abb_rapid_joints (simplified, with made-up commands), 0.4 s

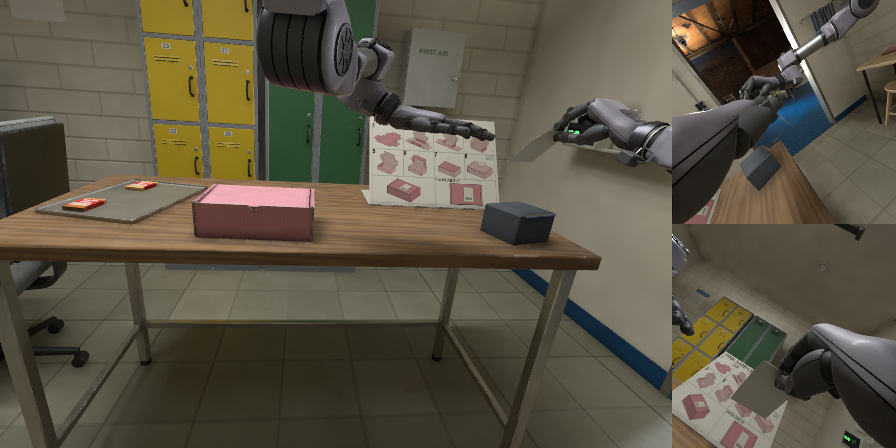R joints 2 10 86 118 -44 -105, 545 -115 1062, 68 59 -44, 33 29 90, 0, tips 15 43 124, 21 54 125, 5 54 125, -12 43 56, -28 40 51. L joints 7 5 93 66 -90 -71, 424 101 992, -5 -44 -90, -19 89 -42, 29, tips 55 -104 75, 30 -143 97, 5 -153 102, -20 -145 97, -44 -122 85. Torso joints 669. Base. Camera -294 60 1097, 89 31 -33, 35 -94 6
T_ROB_R: MoveAbsJ [2.2,9.7,85.7,118.2,-43.5,-105.2], v10, fine, tool0;
T_ROB_R: g_MoveTo 0.0;
T_ROB_R: Set_thumb [14.9,43.0,123.7];
T_ROB_R: Set_index [21.0,53.8,125.4];
T_ROB_R: Set_middle [5.0,54.1,124.6];
T_ROB_R: Set_ring [-11.8,43.2,55.6];
T_ROB_R: Set_little [-27.7,40.0,50.8];
T_ROB_L: MoveAbsJ [6.7,4.7,92.8,66.5,-90.0,-70.8], v10, fine, tool0;
T_ROB_L: g_MoveTo 29.5;
T_ROB_L: Set_thumb [55.3,-103.8,74.6];
T_ROB_L: Set_index [30.3,-143.4,96.9];
T_ROB_L: Set_middle [5.0,-153.1,101.6];
T_ROB_L: Set_ring [-20.1,-144.5,97.5];
T_ROB_L: Set_little [-44.2,-121.8,84.9];
Set_torso [669.4];
Set_base [0.0,0.0,0.0];

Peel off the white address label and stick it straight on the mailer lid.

T_ROB_R: MoveAbsJ [2.1,9.6,85.8,118.1,-43.5,-105.2], v200, fine, tool0;
T_ROB_R: Set_thumb [16.8,52.3,120.5];
T_ROB_R: Set_index [20.2,46.0,122.4];
T_ROB_R: Set_middle [5.0,48.6,121.7];
T_ROB_R: Set_ring [-11.6,43.3,55.6];
T_ROB_R: Set_little [-27.3,39.3,51.4];
T_ROB_L: MoveAbsJ [6.6,4.8,92.9,66.7,-90.0,-70.8], v200, fine, tool0;
T_ROB_L: g_MoveTo 29.9;
T_ROB_L: Set_thumb [55.4,-103.8,74.5];
T_ROB_L: Set_index [30.7,-143.5,96.7];
T_ROB_L: Set_middle [5.0,-153.2,101.5];
T_ROB_L: Set_ring [-20.2,-144.3,97.9];
T_ROB_L: Set_little [-44.5,-121.7,84.9];
Set_base [-32.9,91.0,-2.9];
